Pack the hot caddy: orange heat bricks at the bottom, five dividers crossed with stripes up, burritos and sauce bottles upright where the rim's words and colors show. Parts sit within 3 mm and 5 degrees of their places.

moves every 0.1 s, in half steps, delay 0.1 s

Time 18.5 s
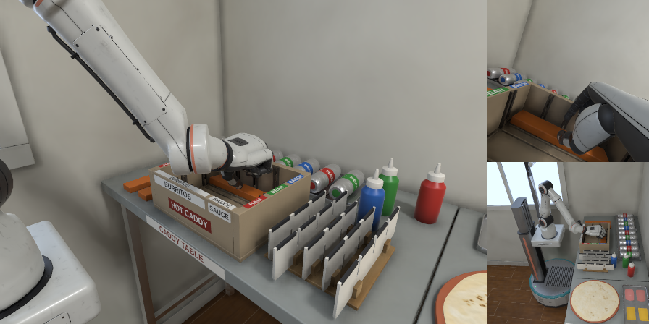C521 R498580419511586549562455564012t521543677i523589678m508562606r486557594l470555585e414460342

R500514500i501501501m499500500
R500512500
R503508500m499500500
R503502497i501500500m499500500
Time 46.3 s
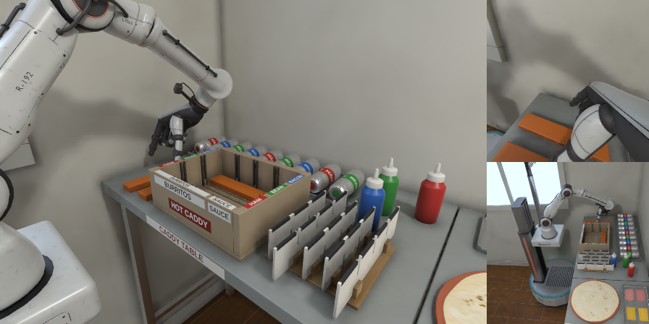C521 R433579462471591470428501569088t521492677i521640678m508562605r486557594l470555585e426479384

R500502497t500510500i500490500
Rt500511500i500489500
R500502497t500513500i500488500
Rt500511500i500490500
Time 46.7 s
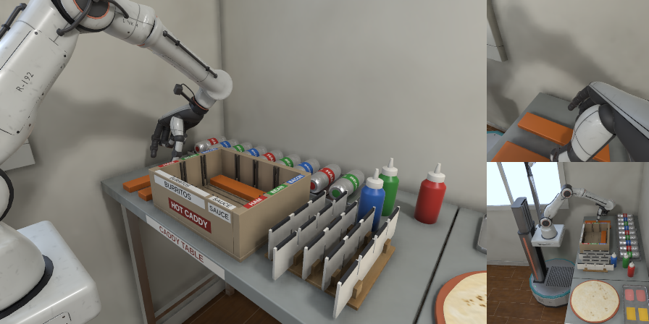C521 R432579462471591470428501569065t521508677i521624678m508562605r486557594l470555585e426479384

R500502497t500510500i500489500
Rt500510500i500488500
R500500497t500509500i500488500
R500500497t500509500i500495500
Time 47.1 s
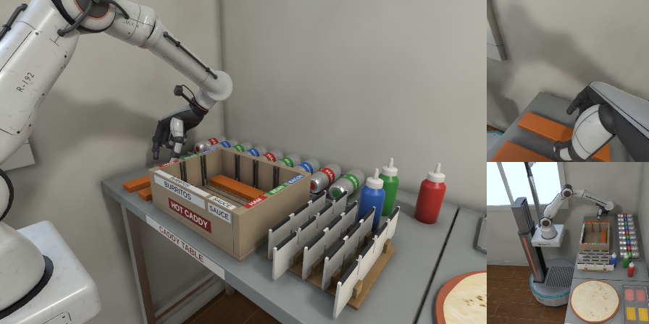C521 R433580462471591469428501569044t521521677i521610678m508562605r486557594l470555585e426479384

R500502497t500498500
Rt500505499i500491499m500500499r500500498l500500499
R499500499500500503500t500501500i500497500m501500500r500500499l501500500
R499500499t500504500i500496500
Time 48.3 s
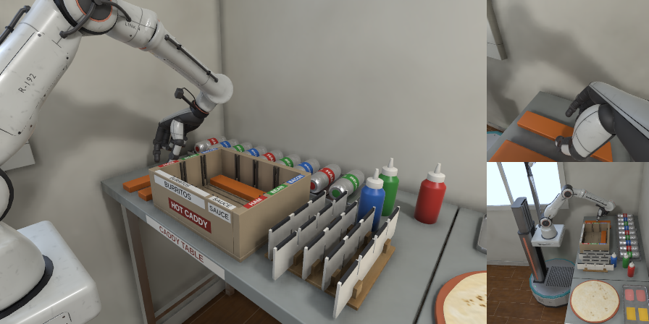C521 R432582462471591469428500569032t522530677i522603678m508562606r486557594l470556585e426480385

R500502497
hold
R500500497
R499502499
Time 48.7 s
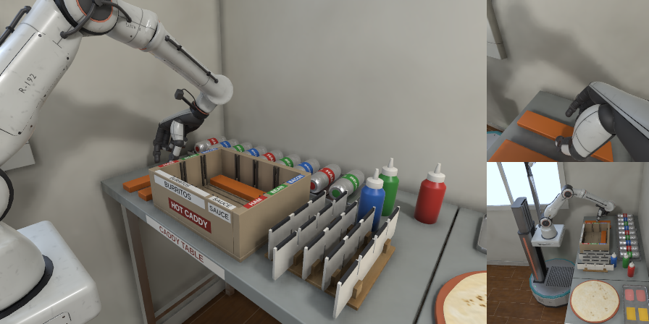C521 R432583462471591469428500569032t522530677i522603678m508562606r486557594l470556585e427480385

hold
R500500497
hold
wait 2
R500516497
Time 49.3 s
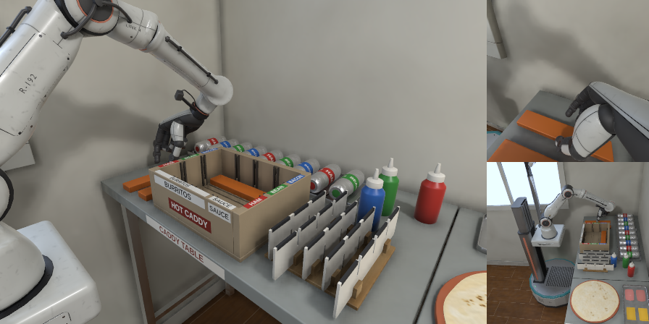C521 R432583462471591469428500569032t522530677i522603678m508562606r486557594l470556585e427481385

R500536497501500501500
R500544497
R500536497t500503500i500497500
R499522496501500499500t500505500i500495500
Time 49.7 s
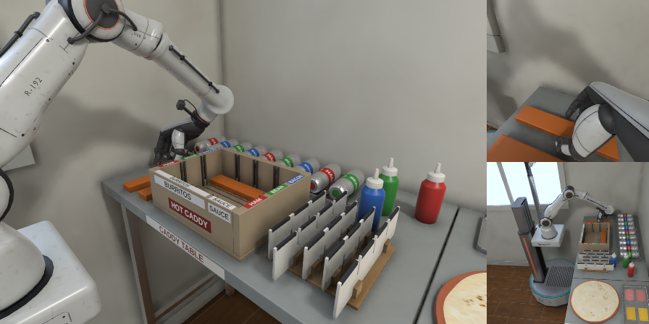C521 R432590462470590469428499569032t522530677i522603678m508562606r486557594l470556585e428483387

R499510496t500505500
R500500497t499504500i499495500
Rt499499500i499495500
Rt499500500i499499500
Rt500510498i501490498m500500498r500500498l500500498
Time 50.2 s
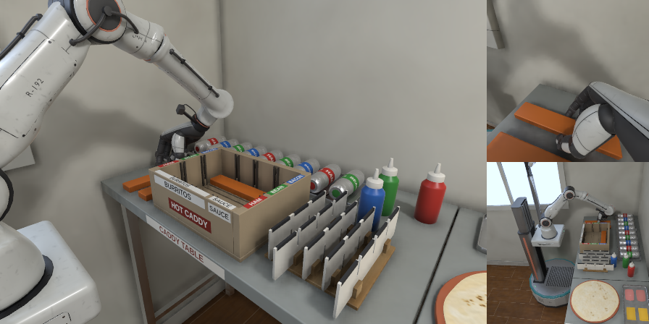C521 R432593462471591470428500569026t522533677i521598679m508562606r486557594l470556585e429484388

Rt501521495i502481495m501499495r500500496l501500496
Rt502528493i504473492r500500496l501501496
R500494497t502527493m500500495r500500496l501501496
R500470497t502528493i504473492m500500495r500500496l501501496
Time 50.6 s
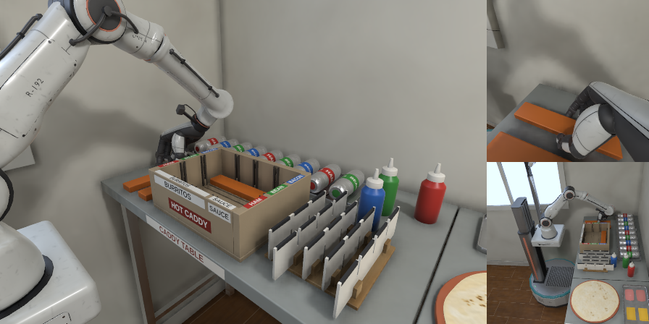C521 R432593462471591470428500569022t522535676i522596678m509561601r486557590l470556581e429484388

R501438496500502500500r500501496
R512410486500508500500m500500496r500501496l500501497
R522400473500518500500m500500496r500501496l500501497
R533406460499528499500
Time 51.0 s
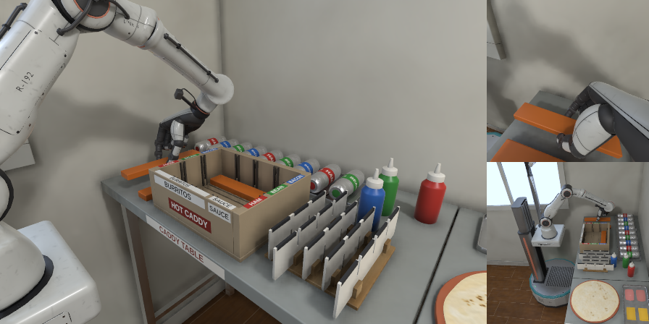C521 R434579460470591471431500572022t521536676i522597678m509561595r486558585l470558577e426479383

R539420448496534499500m500501496r499501496l500501497
R543438444496538499500
R545450443497538500500
R545460443497536500500m500502498r500502499l500501499
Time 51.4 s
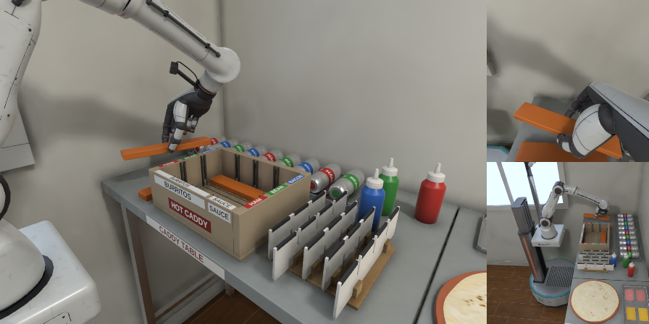C521 R442564450464591479453502588022t521536677i522597678m509562591r486558580l469559573e422468368

R543466444496536499500
R542470446494536500500
R542472443494538500500
R542478443496536499500
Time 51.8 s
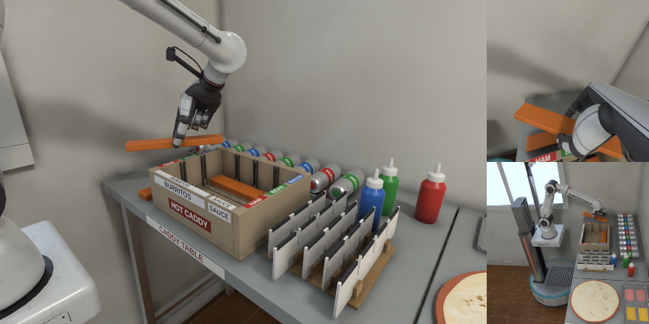C521 R451557439459590488479504598023t521536677i522597678m509564589r486560580l469560573e416462355

R543480444496536499500
R543482444493536498500
R541484444494538500500
R541488444496536499500
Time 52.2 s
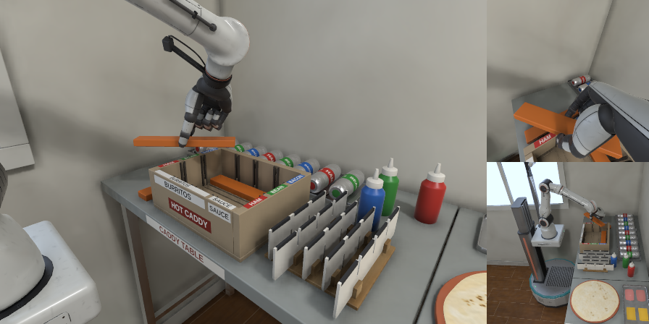C521 R461553427457590497508507599023t521536677i522597678m509564589r486560580l469560573e409459345

R542492446496536499500
R542496446494536500500
R541498444494538500500t504528492r499501499
R541502444494536500500
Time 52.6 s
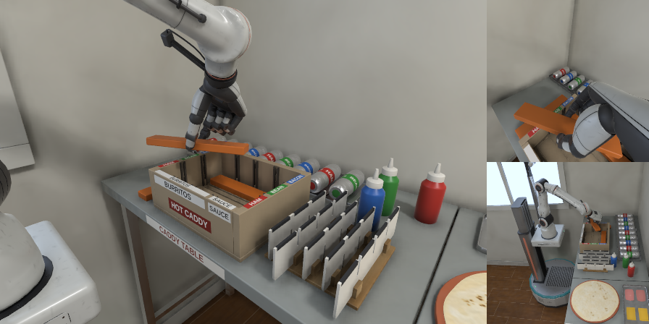C521 R470552416456590507536510593023t521536677i522597678m509564589r486560580l469560573e402458339

R541506444496536501500
R542514446496536501500
R539522448494534500500
R529532461496526499500
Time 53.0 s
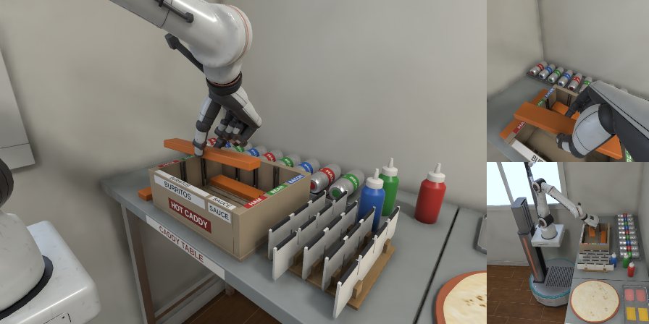C521 R479555404458589517560513579023t522536676i522597678m509564589r485561579l469560572e398457336

R517536475497518500500
R509526489
hold
hold
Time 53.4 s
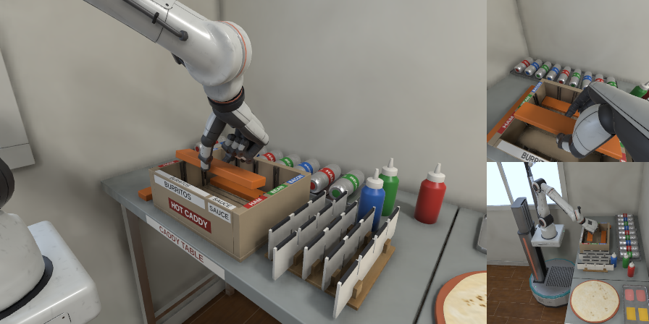C521 R483561400460589521569514571023t522536676i522597678m509564589r485561579l469560572e398457336

hold
hold
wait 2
R499498501
hold
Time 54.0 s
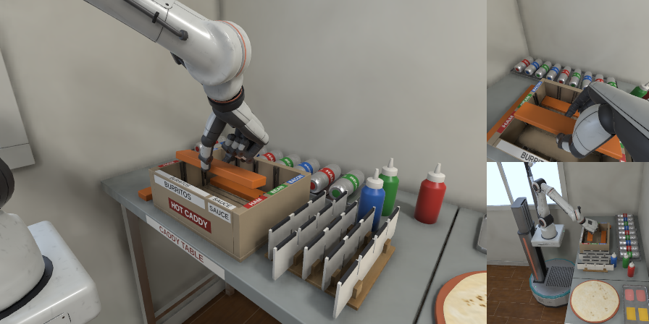C521 R483561400460590520568514572023t522536676i522597678m509564589r485561579l469560572e398457336

hold
hold
R497526497499502499500
R496556499
R497586500
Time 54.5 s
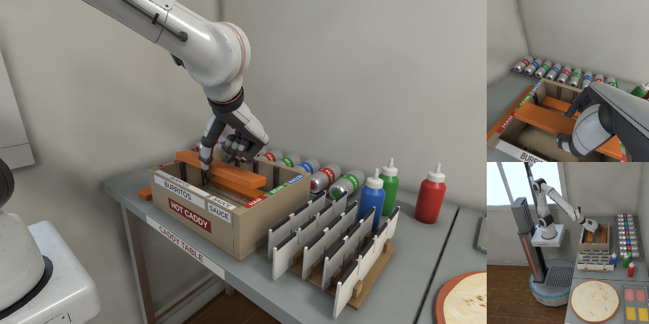C521 R482563400461590520569514571023t522536676i522597678m509564589r485561579l469560572e398457336

R500596500
R499590499
R499570499t502521495i502479495
R500538497t501507499i501493499
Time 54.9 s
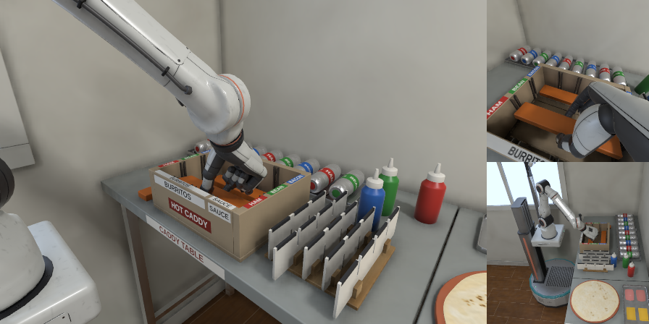C521 R482583400460590520569515571023t522536676i522597678m509564589r485561579l469560572e409459339

R499512499t500499500i500501500
R499500499t500499500
Rt500499500i500502500
Rt500498500i500502500
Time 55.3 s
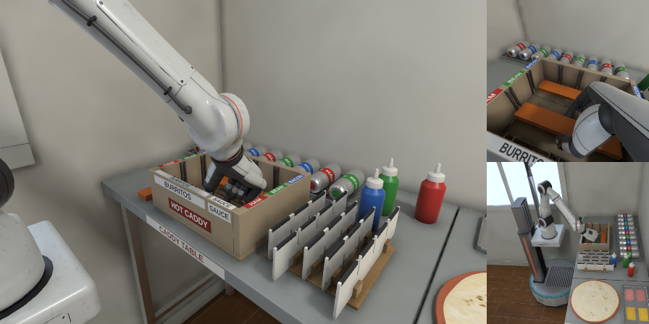C521 R482588400461590520569514571027t521533677i522598678m509564589r485561579l469560572e413459340

Ri500503500
R500496500t500498500
R503490503493500507500t500499500i500501500m500499502r500499501l500499501
R506484503484500515500m500499507r500500505l501497504
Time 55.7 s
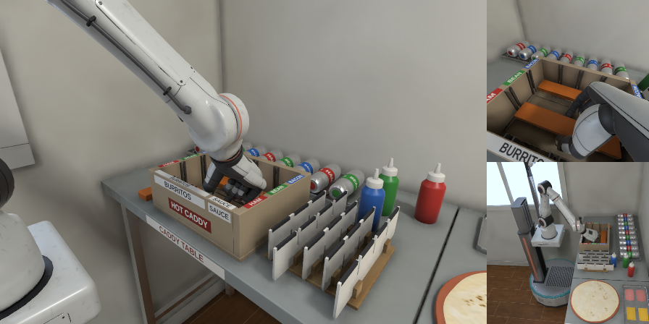C521 R482588400461590520569514571030t521532677i522601678m509564589r485561579l469560572e412459340

R507484504480500519500m500497511r500498505l502496506
R506486503480500517500t500504500i500496500m500499514r500497513l502497511
R499492499484500512500t500509500i500490500
R494496494491500508500t500504499i500496499r500499507
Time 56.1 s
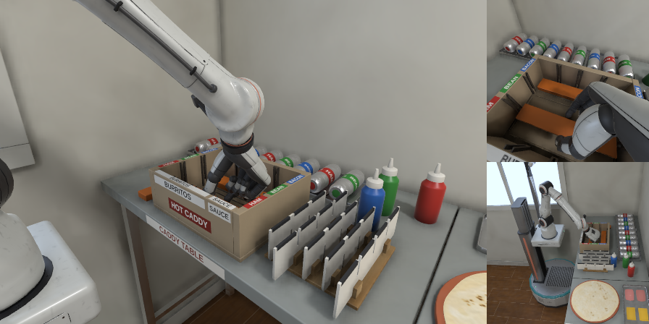C521 R483585400450586509567531568028t521532677i522601678m509561601r486558587l470555579e416460343

R492500491494500506500t501510498i501489497m500500498r500501499l500501499
R490502490494500506500t502521495i503480494m500499495r500500496l501500496
R489502489494498506500t502523494i503477494r500500496l501501496
R489502489494498506500t500511497i501487497m500500495r500500496l501501496
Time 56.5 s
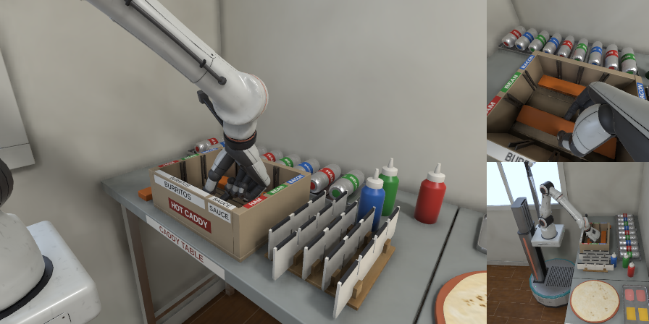C521 R481585399446584504565539565009t522546675i523589676m509562603r486557591l470556583e417461343

R490500490494500506500t499498501i499500501m500500495r500501496l501501496
R492500491496500504500t498491503i498508503r500501496
R492500494497500503500t499487504i498513504m499500503r500500503l500499502
R496498496497500503500i498511503m499500505l500499504
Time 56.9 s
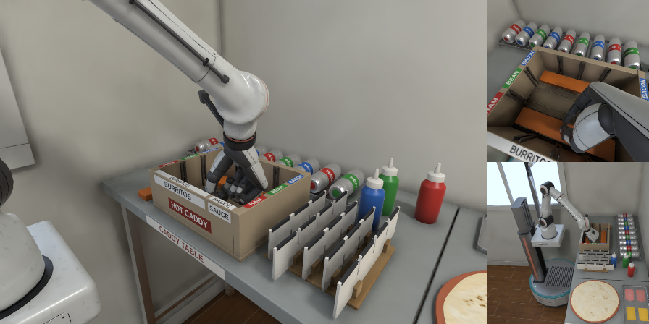C521 R479585397443582501563543564000t522553673i523580675m510561597r486558586l470557578e417461343

R500498500t500494502i498511503
R506496506i498511503m500500503r500500503l500500502
Ri498512504m500500503r500500503l500500503
R500500503i499507502m500500503r500500503
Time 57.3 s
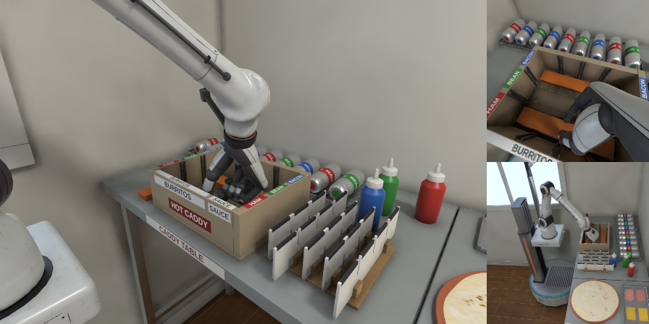C521 R479584397442581500563545564010t522543676i522587677m509561602r486557591l470556582e418461344

Ri501499499m499500502l501500502
Ri501496499
R500494500t499498500i500499499
R500470500t500492500i500506500
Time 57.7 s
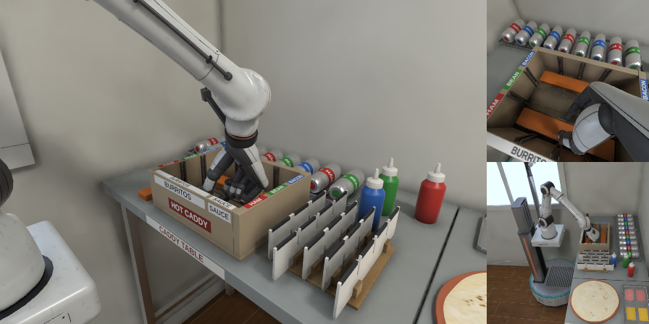C521 R479584397442581500563545564012t522543676i522591678m508561605r486557594l470556585e418461344

R499444499t500487500i500512500
R500416497t500484500i500516500
R499404501499500499500t500483500i500517500
R488412514496510493500t500483500i499517500
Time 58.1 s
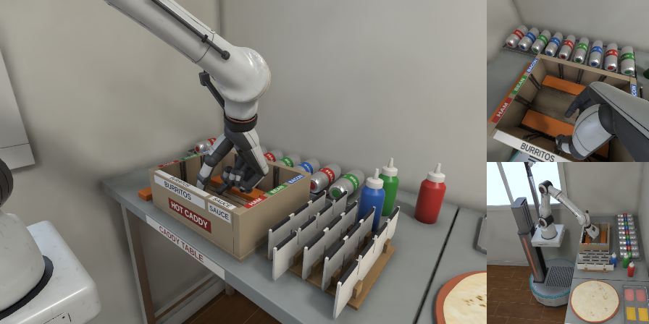C521 R480573397442581500563545564030t521530677i523603678m508561605r486557594l470556585e412459342

R477432528493520487500
R470452535490526484500
R468464539490528484500m501500500
R471474539489526486500
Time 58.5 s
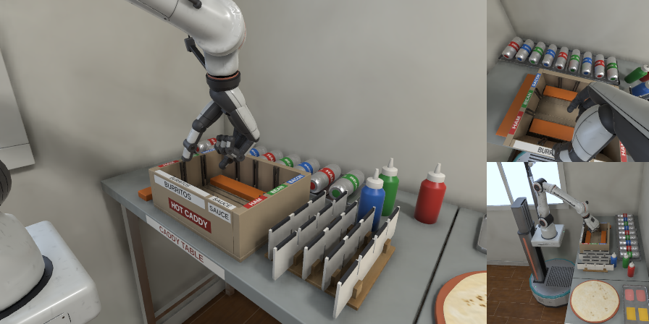C521 R476558402450586503575541552055t521514677i522619678m508561605r486557594l470556585e397457337

R473480538489526486500
R474484536489526486500
R474484536487526487500
R473486538486526488500
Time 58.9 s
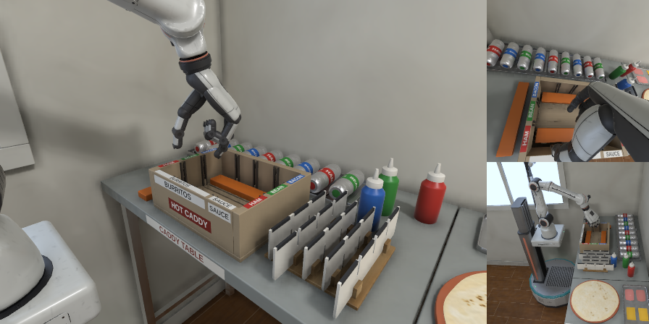C521 R471554411461592505588536532056t521513677i522619678m509561605r486557594l470556585e389457332

R472488541486528488500
R471490542485528487500
R470492543483528488500
R471494545482530490500
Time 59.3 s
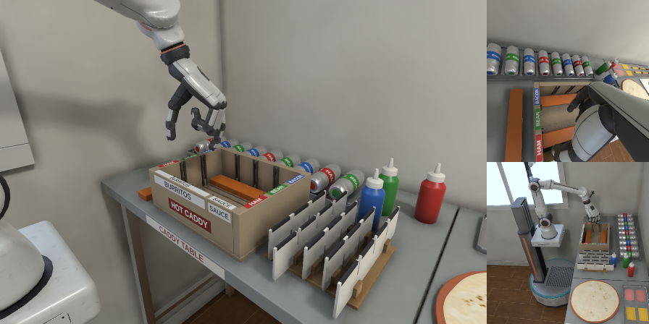C521 R465551419471596502595529510056t521513677i522619678m509561605r486557594l470556585e390457331

R472496546480530491500
R471500545479530493500
R472502543480530494500
R472506543479530495500
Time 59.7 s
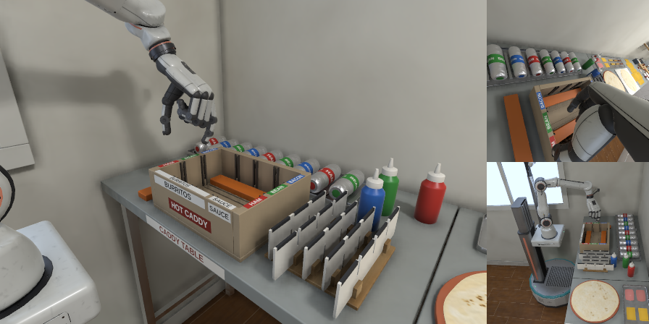C521 R459550429478597494597520484056t521513677i522620678m509561605r486557594l470556585e397457342

R472510543479530498500
R474514545479530498500
R475518543477530500500
R475526543479530501500
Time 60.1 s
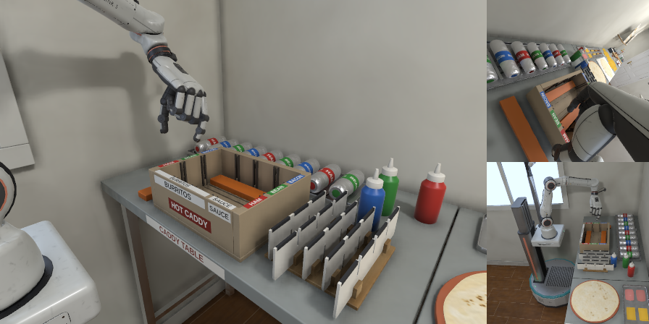C521 R454552438481597484591511460056t521513677i522620678m509561605r486557594l470556585e402461362

R475536543479530504500
R475552541479530504500
R478568538480526505500
R485588525486518505500
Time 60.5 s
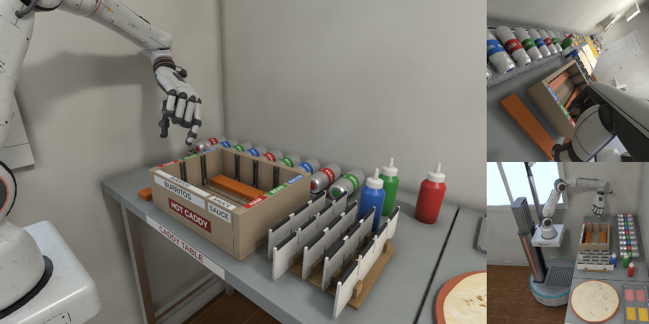C521 R448559448476593473579503439056t521513677i522620678m509561605r486557594l470556585e407473384

R491600511493510504500
R497590500499506504500
R500568497
R501538496
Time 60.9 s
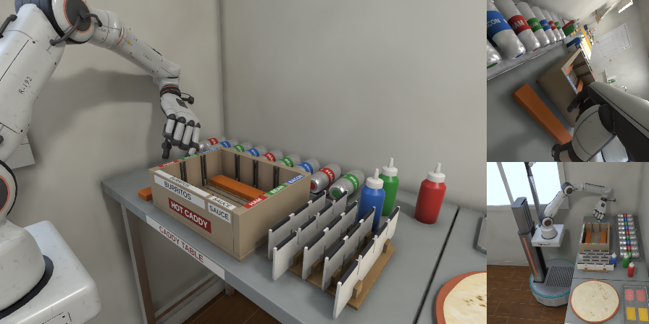C521 R445578452472591468573499432056t521513677i522620678m509561605r486557594l470556585e410484397

hold
hold
hold
hold
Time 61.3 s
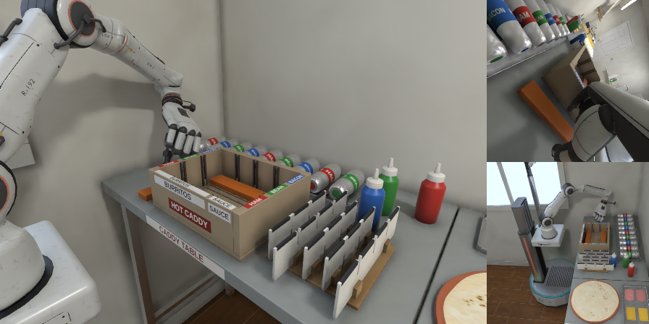C521 R445583452471591469573500432056t521513677i522620678m509561605r486557594l470556585e410485398

hold
R501498496
hold
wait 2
R501516496
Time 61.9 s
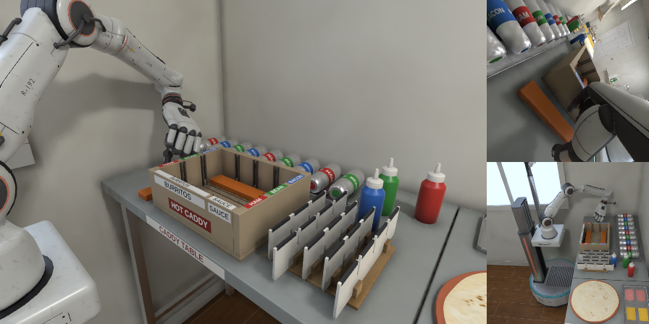C521 R445583451471591469573500432056t521513677i522620678m509561605r486557594l470556585e410485397

R501534496
R501542496
R500536497
R500522497
